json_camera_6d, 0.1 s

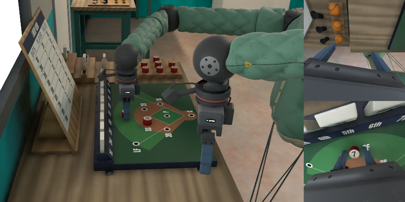R -89 41 1412, -4 89 45, -10 -46 88, 46. L 113 106 851, -4 89 46, 13 -45 88, 110. Base. Camera 1538, 4 -89 -45
{"right": {"position": [-0.089, 0.041, 1.412], "rotation": [-0.994, 0.015, -0.109, -0.104, -0.455, 0.884], "gripper": 0.046}, "left": {"position": [0.113, 0.106, 0.851], "rotation": [-0.991, -0.090, 0.100, 0.130, -0.448, 0.885], "gripper": 0.110}, "base": [0.000, 0.000, 0.000]}

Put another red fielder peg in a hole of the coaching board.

{"right": {"position": [-0.088, 0.029, 1.406], "rotation": [-0.994, 0.015, -0.109, -0.104, -0.455, 0.884], "gripper": 0.046}, "left": {"position": [0.113, 0.106, 0.851], "rotation": [-0.991, -0.091, 0.100, 0.130, -0.447, 0.885], "gripper": 0.110}, "base": [0.000, 0.000, 0.000]}
